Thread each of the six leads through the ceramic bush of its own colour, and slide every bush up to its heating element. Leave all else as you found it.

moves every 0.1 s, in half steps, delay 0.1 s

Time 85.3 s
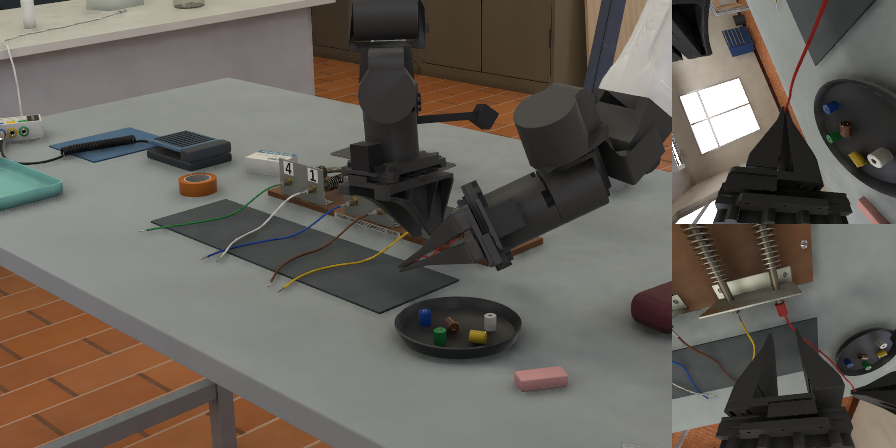C519 R519606544499599483561487422030 L508598508407535495534585459001

R432472433445530521500 L454526564507568493500
R435466430443528521500 L457526563508568491500
R433460427440528523500 L461526563508568491500
R433458425440530523500 L461526562510566492500
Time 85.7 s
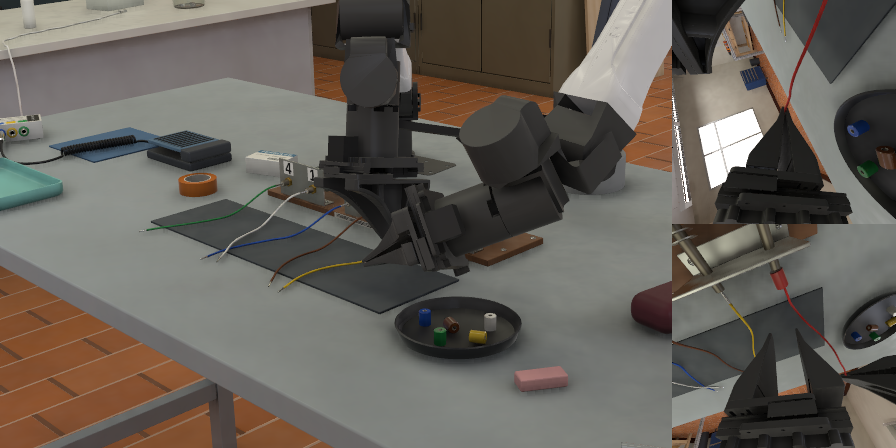C519 R511607539488594467554479419030 L499598513409535521522585452001

R433456427442530523500 L463528564510566490500
R432460431443530521500 L465532562510564490500
R435492436453528519500 L474532560511560488500
R440522443462524517500 L487532554511550488500
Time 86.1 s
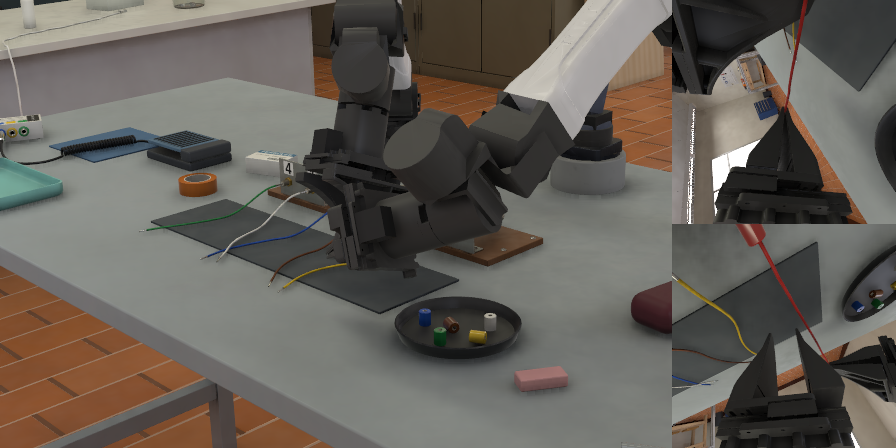C519 R504607533475584452548468418030 L490598519418535546507585448001

R452526454 L500528541510536490500
L511524529
hold
R483518484
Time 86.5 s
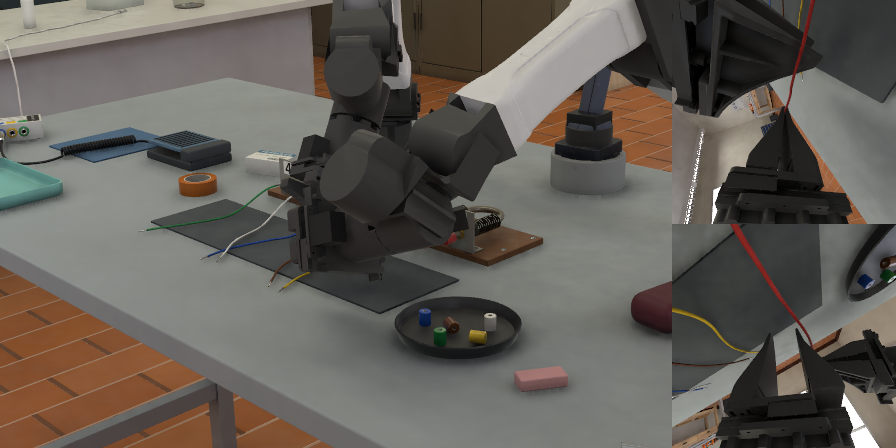C519 R499608528468576444544460420030 L488600523428536559501586449001

hold
hold
hold
hold
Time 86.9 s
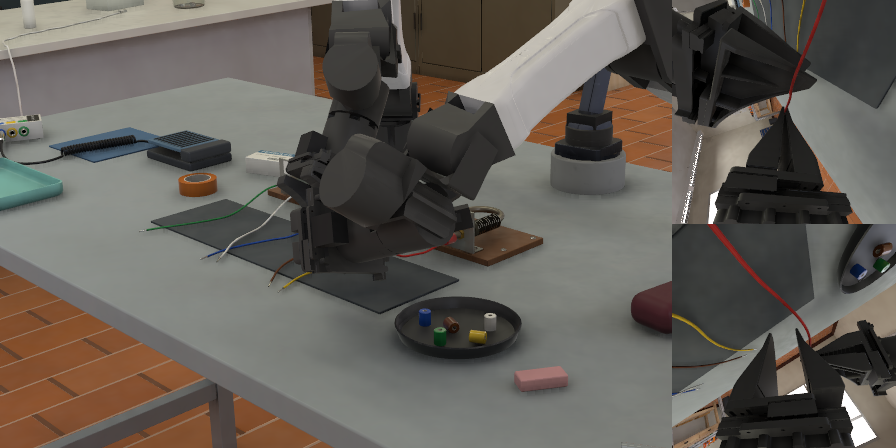C519 R499607526467574442544458421030 L489600524429537560502586449001

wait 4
R493504515
R499480524
R504468531
R507458534502504502508
R508436520496504501500
R512428500493502503500
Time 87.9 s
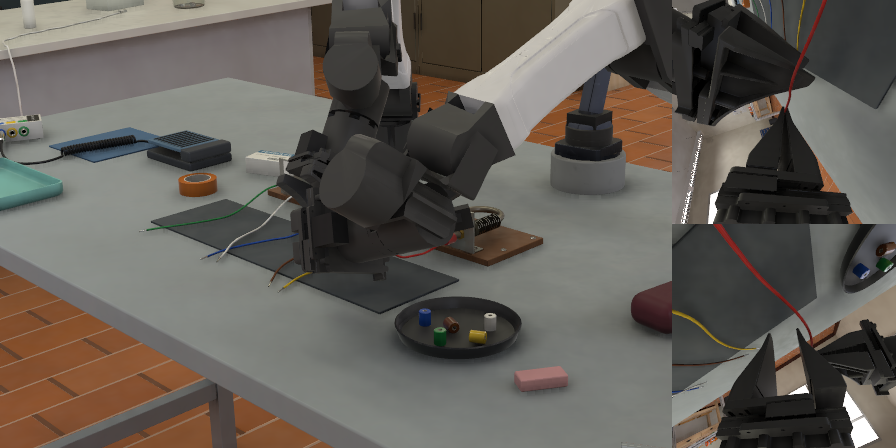C519 R499605528467575443544458420038 L489600524429537560502586449001

R515458487498502502500
R513494476506502501500
R505512466504502501500
R495532462504502501500
